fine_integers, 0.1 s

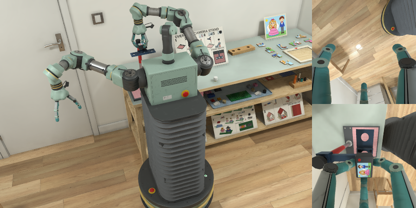R 464 61 359, -1 -1 -100, -88 47 0, 42, tips 0 -28 147, 26 15 146, -25 14 146. L 49 608 252, 0 0 -100, 0 -100 0, 142, tips 0 82 147, 71 -41 147, -71 -41 147. Base. Camera -1361 399 1216, 79 -17 -59, -27 -96 -7
46422,6093,35919,16049,-26882,116,4183,0,-2836,14655,2563,1464,14630,-2504,1436,14585,4890,60799,25236,31394,0,-33,14210,0,8199,14658,7111,-4100,14653,-7110,-4101,14653,0,0,0

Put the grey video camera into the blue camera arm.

46306,6022,35502,15976,-26943,208,2675,100,-1141,13959,662,-36,13724,-1193,534,13986,4893,60805,25232,31400,1,-32,14210,0,8202,14656,7113,-4101,14652,-7112,-4103,14652,-2,-7,-1
